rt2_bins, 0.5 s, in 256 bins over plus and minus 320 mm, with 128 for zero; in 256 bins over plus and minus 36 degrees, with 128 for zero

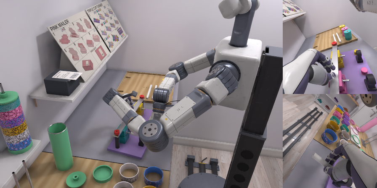R 312 251 80, 2 1 -100, -18 98 1, 9, tips 17 36 123, 23 60 126, 6 59 125, -11 43 56, -22 42 51. L 516 153 143, -22 -30 -93, -41 89 -20, 4, tips 15 -37 125, 24 -56 126, 6 -56 125, -10 -41 66, -21 -39 59. Base. Camera 4 1099 861, 37 -78 -50, -90 -43 1

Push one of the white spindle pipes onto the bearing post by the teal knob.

0 128 128 128 128 128 128 255 128 128 128 128 128 128 128 128 128 128 128 128 128 128 128 126 128 118 130 135 128 245 128 128 128 128 128 128 128 128 128 128 128 128 128 128 128 128 128 128
